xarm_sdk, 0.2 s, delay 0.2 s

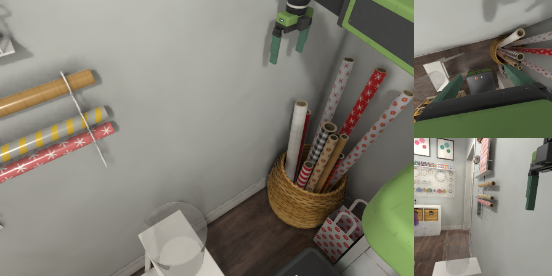R 649 -172 1215, 0 0 -100, 0 -100 0, 110. Camera 107 512 1719, 56 -37 -74, -56 -83 -2
arm.set_servo_cartesian([649.4, -171.9, 1215.3, 180.0, 0.0, 0.0])
arm.set_gripper_position(850)

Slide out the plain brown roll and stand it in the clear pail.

arm.set_servo_cartesian([652.6, -153.2, 1215.2, 182.6, -1.6, -2.1])
